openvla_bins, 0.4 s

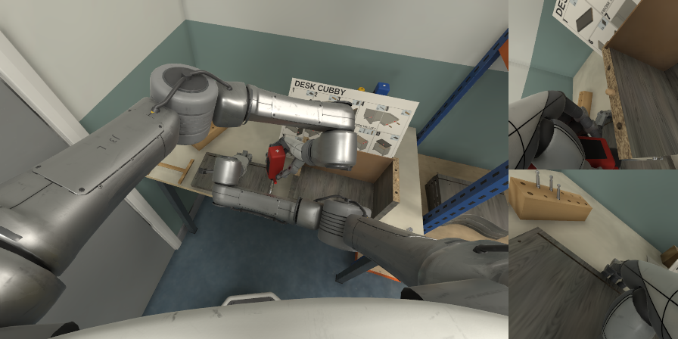R -67 31 905, -1 58 82, 26 -79 56, 104, tips 6 -37 116, 25 137 118, 7 136 118, -12 136 116. L 70 -4 715, -51 59 63, 21 79 -57, 35, tips 14 -23 134, 25 -74 135, 7 -75 135, -10 -76 131. Base. Head -5 56. Camera 1575, 0 -56 -83

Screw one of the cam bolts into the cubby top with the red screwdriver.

128 128 128 128 128 128 255 128 128 128 128 128 128 128 128 128 128 128 128 126 126 126 128 128 128 50 128 128 128 128 128 128 128 128 128 128 128 128 128 128 128 128 128
